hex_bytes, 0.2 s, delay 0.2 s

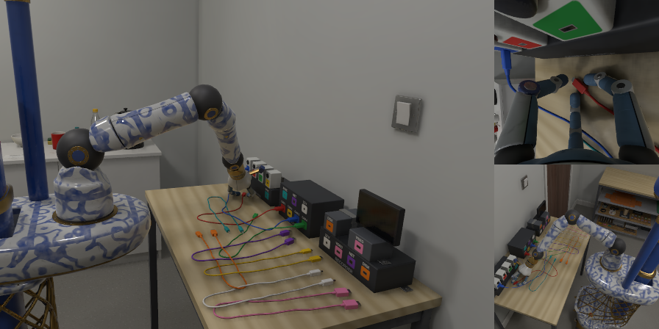R 8 528 1476, 17 71 69, -15 71 -69, 30, tips 0 -24 147, 21 9 146, -21 9 146. Base. Camera 547, 1 27 96, 100 -4 0

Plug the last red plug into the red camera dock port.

7FC803809800800800F0D8007ED7F47FC7FD7E18058037E0800800800
